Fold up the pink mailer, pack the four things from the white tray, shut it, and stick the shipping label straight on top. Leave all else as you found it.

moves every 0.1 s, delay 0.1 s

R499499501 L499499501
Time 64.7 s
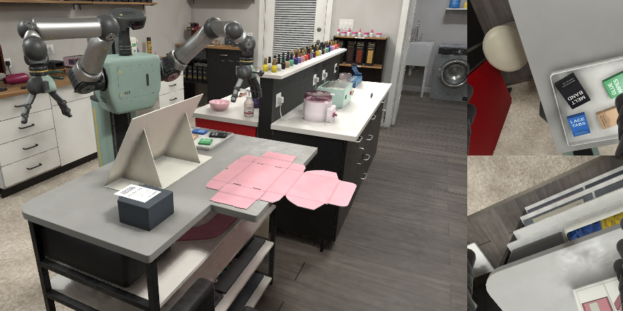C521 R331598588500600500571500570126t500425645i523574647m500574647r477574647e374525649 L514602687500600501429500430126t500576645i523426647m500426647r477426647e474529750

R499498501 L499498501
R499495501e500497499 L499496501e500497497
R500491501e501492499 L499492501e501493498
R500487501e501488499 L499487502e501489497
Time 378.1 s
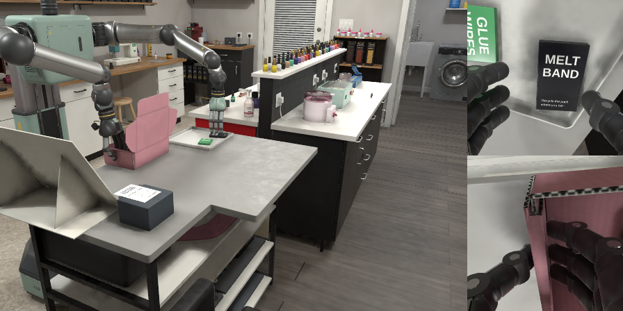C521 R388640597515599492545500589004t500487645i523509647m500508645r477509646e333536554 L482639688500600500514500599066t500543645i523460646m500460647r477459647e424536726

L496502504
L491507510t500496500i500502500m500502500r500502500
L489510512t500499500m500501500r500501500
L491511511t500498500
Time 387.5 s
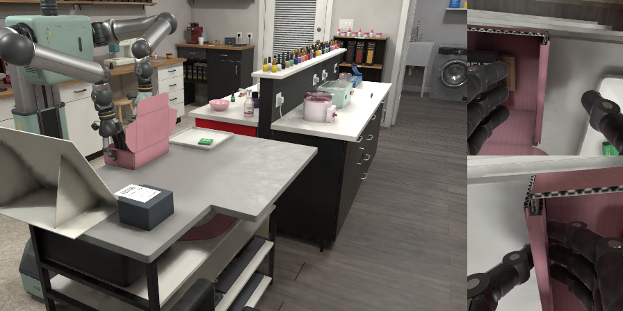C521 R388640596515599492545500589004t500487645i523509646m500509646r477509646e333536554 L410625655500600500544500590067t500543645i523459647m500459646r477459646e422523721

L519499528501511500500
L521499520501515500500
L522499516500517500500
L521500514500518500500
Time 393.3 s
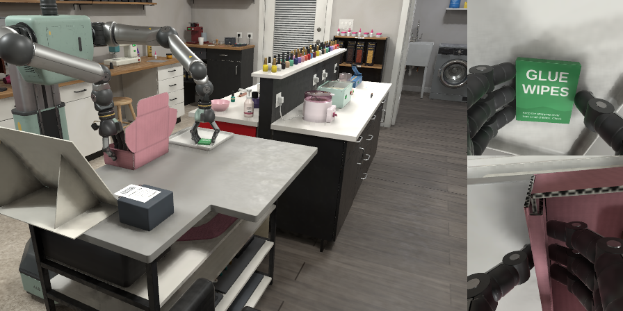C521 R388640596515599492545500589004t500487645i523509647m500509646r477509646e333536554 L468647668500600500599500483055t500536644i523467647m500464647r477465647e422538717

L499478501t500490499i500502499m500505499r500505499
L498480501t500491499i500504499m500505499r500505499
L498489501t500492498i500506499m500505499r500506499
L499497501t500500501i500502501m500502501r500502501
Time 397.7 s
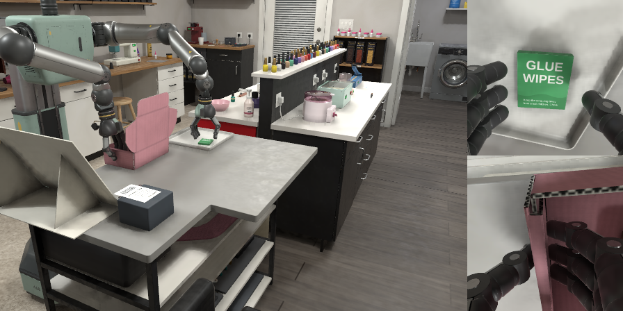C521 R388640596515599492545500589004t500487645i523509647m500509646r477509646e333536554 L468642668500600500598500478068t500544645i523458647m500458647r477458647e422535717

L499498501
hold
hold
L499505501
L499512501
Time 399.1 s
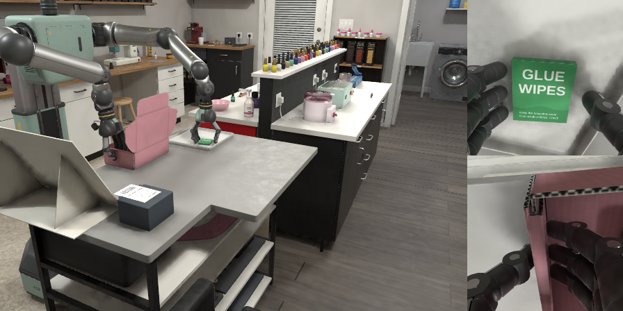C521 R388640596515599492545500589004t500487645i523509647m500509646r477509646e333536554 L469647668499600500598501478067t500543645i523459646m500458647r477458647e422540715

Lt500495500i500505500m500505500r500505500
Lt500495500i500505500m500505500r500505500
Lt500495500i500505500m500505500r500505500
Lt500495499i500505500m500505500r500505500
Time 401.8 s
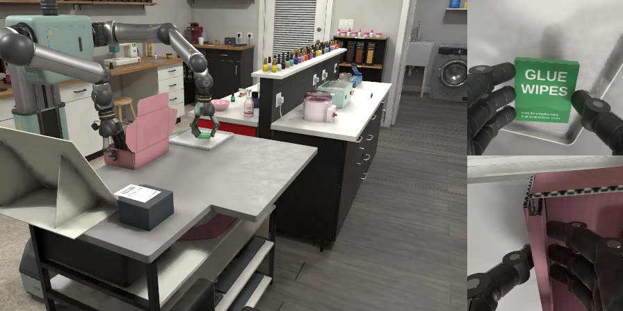C521 R388640596515599492545500589004t500487645i523509647m500508646r477509646e333536554 L464638668500600500599500486050t500533645i523466646m500466646r477466646e423532726

L455480510500481501500
L457481508500481501500e499492524
L457482507500481501500e498490519
L460486501500481500500e498488508
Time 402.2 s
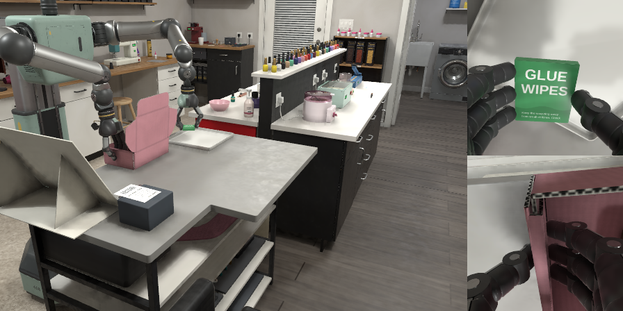C521 R388640597515599492545500589004t500487645i523509647m500508646r477509646e333536554 L445630672500600500599500515050t500533645i523466646m500466646r477466646e423528738

L464491495500481501500t500489498e499491497
L467495489500481501500t500492499i500505500m500505500r500505500e500496489
L469497485500481501500t500503502i500499501m500500501r500500501e501501486
L470498485500481501500t500501502i500502501m500502501r500502501e500495482
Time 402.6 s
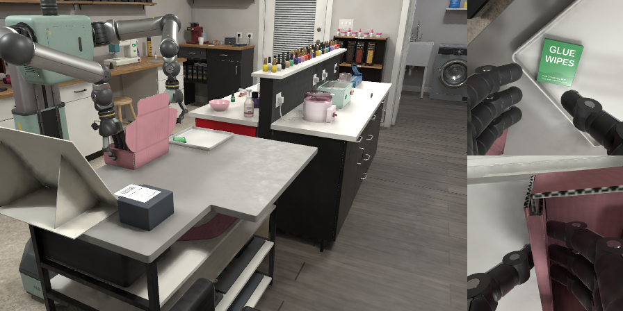C521 R388640596515599492545500589004t500487645i523509647m500509646r477509646e333537554 L428626668501600500589500545031t500522643i523473646m500473646r477473646e423526736

L470498485500481500500t500499502i500503501m500504501r500504501e500494482
L470497485500481500500e500499481
L470498483500481501500t500496500i500505500m500505500r500505500e500502480
L474499477500482501500t500496500i500505500m500505500r500506500e498495472
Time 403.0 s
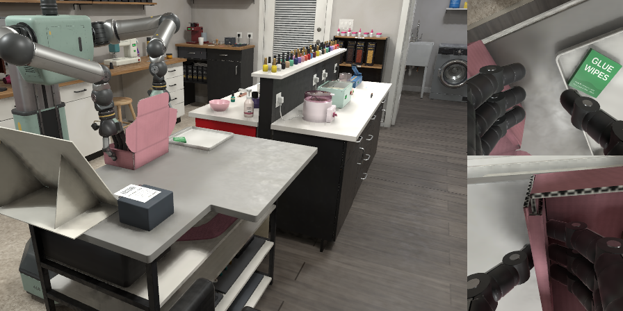C521 R388640596515599492545500589004t500487645i523509647m500509646r477509646e333536554 L416625661500600500573500569027t500522645i523476647m500477647r477476647e423524728

L477499468500483500500t500495500i500505500m500505500r500506500e496494463
L482499457500484500500i500505500m500505500r500506500e494501455
L485501451500485500500t500496500i500505500m500505500r500506500e491507451
L487502448499486500500t500496500i500505500m500505500r500506500e488509450
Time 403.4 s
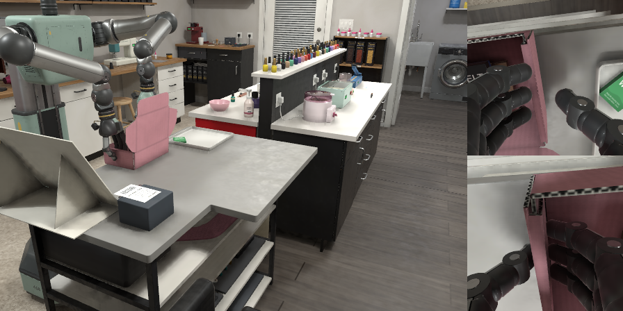C521 R388640596515599492545500589004t500487645i523509647m500509646r477509646e333536554 L408625647500600501556500583018t500518645i523481647m500481647r477482647e420524710

L488506451499487500500t500496500i500505500m500505500r500506500e486512453
L492518464499492500500t500496500i500505500m500505500r500506500e487517462
L495530476t500496500i500505500m500505500r500506500
L499528489t500496500i500505500m500505500r500506500
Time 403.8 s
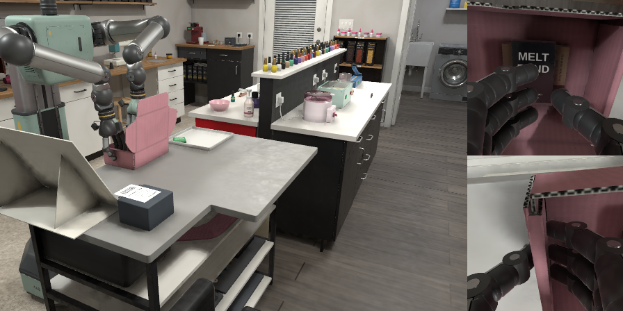C521 R388640596515599492545500589004t500487645i523509647m500509646r477509646e334536554 L404633627500600500543500590008t500513645i523487647m500488647r477490647e414530693

L500520497t500496500i500505500m500505500r500506500
L500510501t500496500i500505500m500506500
Lt500496500i500505500m500506500
Lt500499500i500501500m500501500r500502499
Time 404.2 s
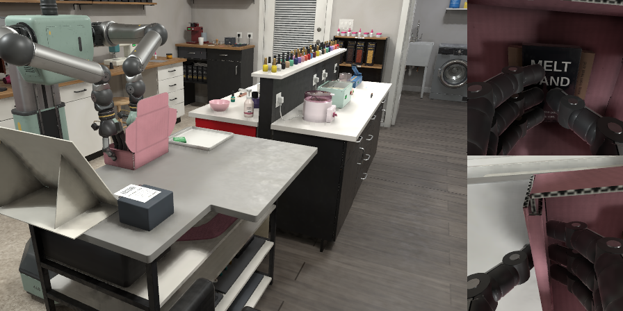C521 R388640596515599492545500589004t500487645i523509647m500508646r477509646e333536554 L404639626500600500543500590000t500509645i523492647m500493647r477495647e414534691

Lt500495498i500502499m500503498r500503498
Lt500491496i500504498m500505497r500505498
Lt500489495i500505498m500507497r500505498
hold
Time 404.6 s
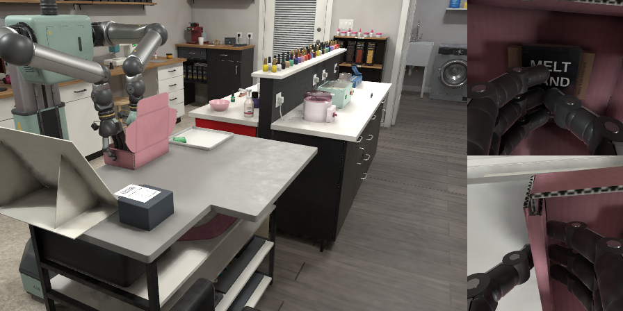C521 R388640596515599492545500589004t500487645i523509647m500509646r477509646e333536554 L404639626500600500543500590000t500506644i523496645m500493647r477499645e414534691

L500499502
hold
hold
hold
L498478506t500497498i500497501m500504498r500497501
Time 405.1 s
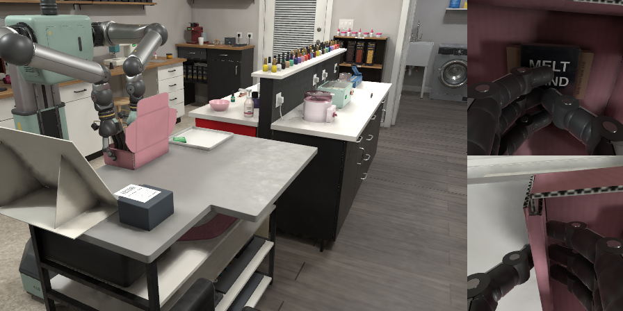C521 R388640596515599492545500589004t500487645i523509647m500509646r477509646e333536554 L404639626500600500543500590000t500505644i523498645m500492647r477501645e414534692

L498459514t500514502i500483503m500490501r500480504
L500463529500503500500t500530502i500472503m500476500r500466503
L502480543501508500500t500535501i500468501m500471500r500462501e512482537
L508491549501513500500t500528500r500473499e512487542
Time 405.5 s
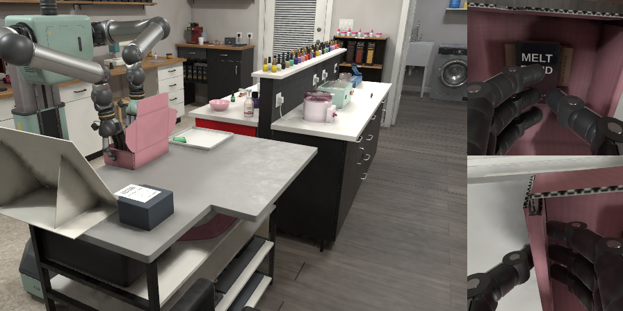C521 R388640596515599492545500589004t500487645i523509647m500509646r477509646e333536554 L404626634500600500546500589023t500520646i523480648m500480648r477480648e418525703

L514497548500517500500t500519499i500482499m500483499r500483499e510491543
L516500547500518500500m500490499r500492499
L518500546501519500500
L526499539501519500500
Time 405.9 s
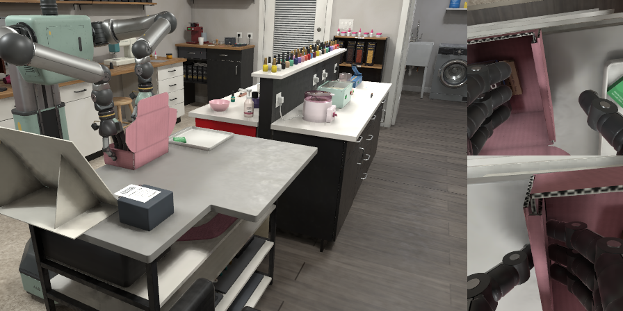C521 R388640596515599492545500589004t500487645i523509647m500508646r477509646e333536554 L410625655501600499567500574066t500543645i523459647m500459647r477458647e422522723

L534499532500519500500
L538498529500519500500e499495528
L538499529501519500500e498494523
L538499529501519500500e498496520
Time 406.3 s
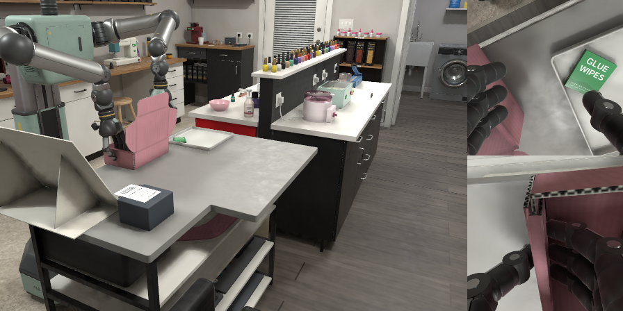C521 R388640596515599492545500589004t500487645i523509647m500508646r477509646e333536554 L427625671500600500587500549070t500544645i523457647m500457647r477457647e422519737

L536499528500518500500e498498518
L522499517500511499500e499499510
L507499506500504499500e500500501
hold
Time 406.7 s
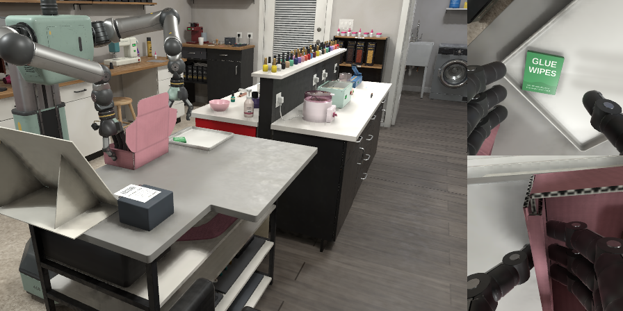C521 R388640597515599492545500589004t500487645i523509647m500508646r477509646e333536554 L438625678500600500594500533070t500544645i523457647m500457647r477457647e421519742

hold
hold
hold
hold
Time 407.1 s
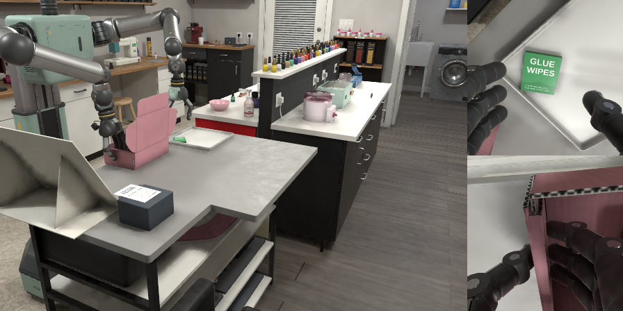C521 R388640597515599492545500589004t500487645i523509647m500508646r477509646e334536554 L437625678500600500594500533070t500544645i523457647m500457647r477457647e421519742

L498499500
hold
L499499500
hold
L499499500
L499502499496501499500
L500508496489502497500
